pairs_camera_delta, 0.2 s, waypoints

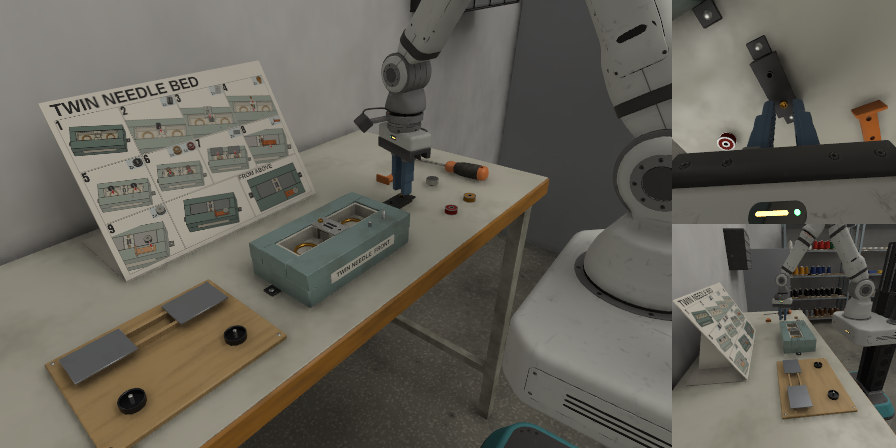R 134 -77 925, 4 87 49, -46 -42 78, 19. Base. Camera 1229, -4 -87 -49

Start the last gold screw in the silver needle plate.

position x=+1 y=+7 z=+3 rotation rx=+0.2 ry=-3.7 rz=-1.6 grip=-19 | base forward=+0 left=+0 turn_left=+0.0
